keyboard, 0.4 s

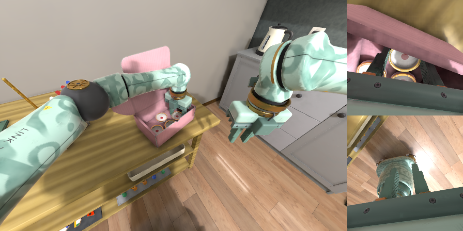R 188 287 187, -1 100 0, 100 1 1, 26. L 19 411 398, 0 100 1, 81 0 -59, 57. Base. Head 0 46. Camera 427, 0 72 69, 100 0 0

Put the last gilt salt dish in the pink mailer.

L> w1 z15
